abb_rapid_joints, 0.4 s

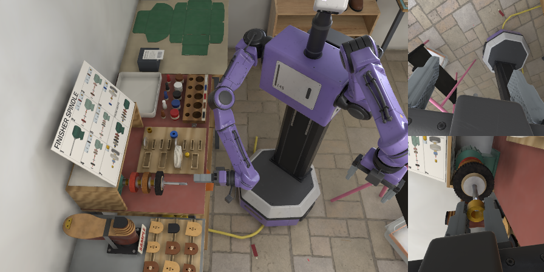R joints 78 -6 54 63 -31 146 -35, 592 -107 107, 64 -76 -8, -30 -15 -94, 23. L joints 162 -16 -48 88 60 -112 -8, 424 413 492, 0 0 -100, 0 -100 0, 94. Torso joints 794. Camera 1018 396 1347, -40 -42 -82, -69 73 -4
T_ROB_R: MoveAbsJ [77.6,-5.6,53.5,63.5,-30.6,146.3,-35.1], vmax, fine, tool0;
T_ROB_R: g_MoveTo 22.8;
T_ROB_L: MoveAbsJ [161.9,-16.3,-48.1,87.7,60.5,-111.5,-8.4], vmax, fine, tool0;
T_ROB_L: g_MoveTo 94.0;
Set_torso [793.6];

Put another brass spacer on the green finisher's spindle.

T_ROB_R: MoveAbsJ [70.6,-11.7,53.8,47.6,-32.1,139.4,-33.1], vmax, fine, tool0;
T_ROB_R: g_MoveTo 9.3;
T_ROB_L: MoveAbsJ [161.9,-16.2,-48.1,87.7,60.5,-111.6,-8.3], vmax, fine, tool0;
